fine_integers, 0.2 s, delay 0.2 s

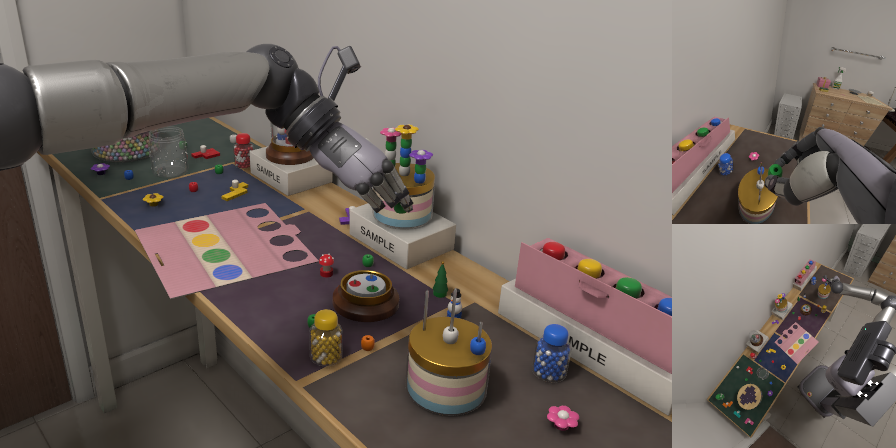R 541 -418 253, 62 2 -79, 4 -100 0, 6, tips 12 26 104, 13 51 105, 5 38 52, -9 36 47. Base. Camera 189 -1060 609, 34 81 -47, 92 -39 1
54064,-41790,25329,-29590,-562,-10193,571,1217,2612,10395,1303,5066,10532,520,3820,5227,-857,3583,4717,0,0,0

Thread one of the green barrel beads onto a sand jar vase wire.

54023,-41722,25378,-29604,-559,-10197,0,1306,4058,9918,1512,3807,10104,517,3825,5213,-855,3587,4709,111,-227,-344
